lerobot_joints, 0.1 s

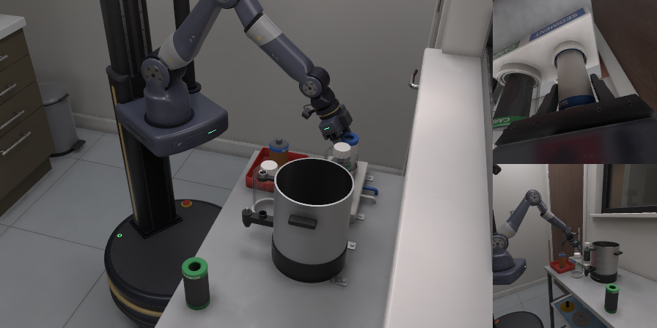R joints -28 45 83 0 21 -1, 593 279 107, 46 24 -86, -47 88 0, 61. Torso joints 497. Base. Camera 1400 -700 957, -65 49 -59, 61 79 -1
{"j1.pos": -27.5, "j2.pos": 45.4, "j3.pos": 82.5, "j4.pos": 0.4, "j5.pos": 21.0, "j6.pos": -1.0, "grip.pos": 55, "t1.pos": 497.1, "forward.pos": 0.0, "left.pos": 0.0, "turn_left.pos": 0.0}

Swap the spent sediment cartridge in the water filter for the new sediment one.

{"j1.pos": -27.5, "j2.pos": 45.1, "j3.pos": 82.5, "j4.pos": 0.3, "j5.pos": 21.2, "j6.pos": -0.9, "grip.pos": 65, "t1.pos": 497.1, "forward.pos": 0.0, "left.pos": 0.1, "turn_left.pos": 0.0}
